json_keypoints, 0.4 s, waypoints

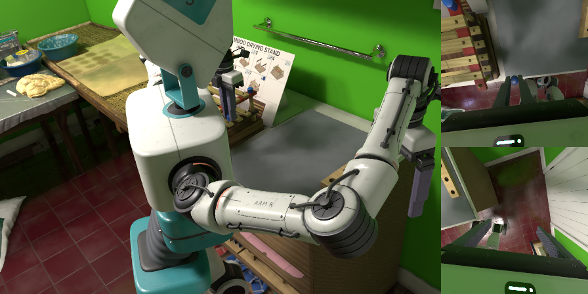R 439 -300 318, 0 0 -100, 0 -100 0, 128. L 244 339 205, -1 -2 -100, 43 -91 1, 21. Base. Camera 1 -882 923, 13 82 -56, 96 -24 -13
{"right": {"points": [439.0, -300.8, 438.4, 438.9, -226.5, 318.6, 438.7, -374.5, 318.3]}, "left": {"points": [245.1, 341.1, 325.4, 252.9, 320.5, 205.7, 235.5, 357.7, 205.2]}, "base": [0.0, 0.0, 0.000]}

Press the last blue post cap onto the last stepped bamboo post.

{"right": {"points": [439.1, -300.6, 437.8, 439.1, -226.5, 317.9, 439.0, -374.5, 317.8]}, "left": {"points": [194.9, 420.2, 335.8, 199.4, 410.5, 215.8, 190.6, 428.5, 215.7]}, "base": [-0.4, 0.0, 0.000]}
